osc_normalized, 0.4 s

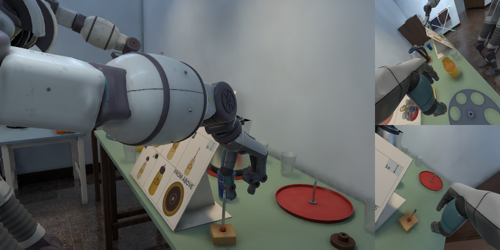R 604 -409 174, -1 1 -100, 98 22 0, 21, tips 21 29 153, 23 87 154, 8 54 93. L 490 594 230, 1 0 -100, -25 97 0, 74, tips 21 -11 153, 30 -105 155, 5 -106 155. Base. Camera 274 -1059 534, 27 92 -27, 96 -28 2

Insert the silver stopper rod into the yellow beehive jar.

[-0.010, -0.022, -0.092, 0.000, 0.000, 0.000, 0.64, 0.000, 0.000, 0.000, 0.000, 0.000, 0.000, 0.000, 0.000, 0.000, 0.000, 0.000, 0.000, 0.000, 0.000, 0.000, -0.25, 0.000, 0.000, 0.000, 0.000, 0.000, 0.000, 0.000, 0.000, 0.000, 0.000, 0.000, 0.000]
